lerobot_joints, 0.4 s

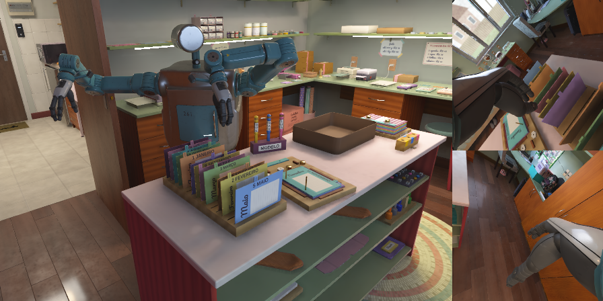R joints -40 83 83 114 87 -84 17, 432 -477 1049, 0 0 -100, 100 0 0, 96, tips 15 -12 123, 21 106 124, 4 106 125. L joints 141 37 -110 113 81 -93 103, 530 198 1063, 5 3 -100, -84 -54 -6, 12, tips 15 -34 124, 21 -61 126, 4 -60 125. Torso joints 215. Base. Camera 1562 395 1385, -91 -17 -38, -17 99 -3
{"right_j1.pos": -40.4, "right_j2.pos": 83.0, "right_j3.pos": 82.9, "right_j4.pos": 113.5, "right_j5.pos": 87.2, "right_j6.pos": -84.0, "right_j7.pos": 16.5, "right_grip.pos": 100, "right_thumb_x.pos": 15.0, "right_thumb_y.pos": -12.0, "right_thumb_z.pos": 123.1, "right_index_x.pos": 21.2, "right_index_y.pos": 105.6, "right_index_z.pos": 124.3, "right_middle_x.pos": 4.0, "right_middle_y.pos": 106.3, "right_middle_z.pos": 125.3, "left_j1.pos": 141.4, "left_j2.pos": 36.6, "left_j3.pos": -109.7, "left_j4.pos": 112.6, "left_j5.pos": 81.2, "left_j6.pos": -93.0, "left_j7.pos": 103.1, "left_grip.pos": 13, "left_thumb_x.pos": 15.4, "left_thumb_y.pos": -33.5, "left_thumb_z.pos": 124.1, "left_index_x.pos": 20.8, "left_index_y.pos": -60.8, "left_index_z.pos": 125.6, "left_middle_x.pos": 4.4, "left_middle_y.pos": -60.4, "left_middle_z.pos": 125.2, "t1.pos": 214.8, "forward.pos": 0.0, "left.pos": 0.0, "turn_left.pos": 0.0}

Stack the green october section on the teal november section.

{"right_j1.pos": -40.4, "right_j2.pos": 82.9, "right_j3.pos": 82.9, "right_j4.pos": 113.6, "right_j5.pos": 87.3, "right_j6.pos": -84.0, "right_j7.pos": 16.6, "right_grip.pos": 100, "right_thumb_x.pos": 15.0, "right_thumb_y.pos": -12.0, "right_thumb_z.pos": 123.1, "right_index_x.pos": 21.2, "right_index_y.pos": 105.6, "right_index_z.pos": 124.3, "right_middle_x.pos": 4.0, "right_middle_y.pos": 106.3, "right_middle_z.pos": 125.3, "left_j1.pos": 135.4, "left_j2.pos": 17.2, "left_j3.pos": -110.5, "left_j4.pos": 106.8, "left_j5.pos": 85.2, "left_j6.pos": -99.3, "left_j7.pos": 127.9, "left_grip.pos": 13, "left_thumb_x.pos": 15.3, "left_thumb_y.pos": -33.6, "left_thumb_z.pos": 124.1, "left_index_x.pos": 20.8, "left_index_y.pos": -60.8, "left_index_z.pos": 125.8, "left_middle_x.pos": 4.4, "left_middle_y.pos": -60.5, "left_middle_z.pos": 125.2, "t1.pos": 215.0, "forward.pos": 0.0, "left.pos": 0.0, "turn_left.pos": 0.0}
